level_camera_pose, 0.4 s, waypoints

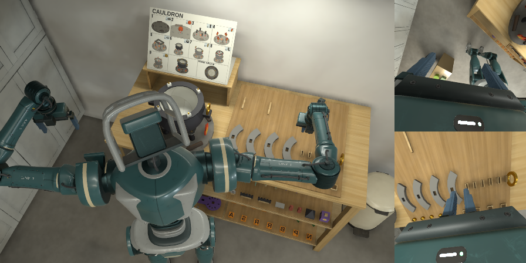R 431 1281 836, 6 97 22, 96 1 -29, 17. L -553 1067 729, 0 100 0, 99 0 10, 110. Base. Camera 1469, -3 84 55, 100 4 0
R608820459506597522596501471017 L362767432500600500599500510110 B500500500

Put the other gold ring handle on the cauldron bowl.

R641830447508596527596500471017
